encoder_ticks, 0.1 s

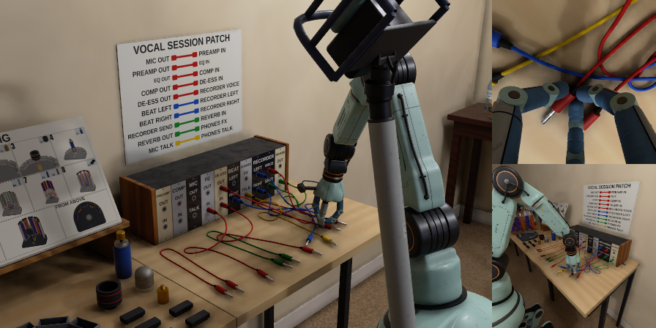R joints 24 7 126 20 30 25, 357 -141 18, 16 3 -99, 41 -91 4, 11, tips 0 -15 144, 6 9 146, -11 10 144. Torso joints 131. Base. Camera -597 1187 782, 65 -68 -33, -72 -69 0
2325,2124,3486,2278,2390,2332,11,0,-15,144,6,9,146,-11,10,144,131,0,0,2048

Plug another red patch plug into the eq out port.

2325,2124,3485,2279,2390,2331,10,0,-14,144,6,8,146,-11,10,144,131,0,0,2048
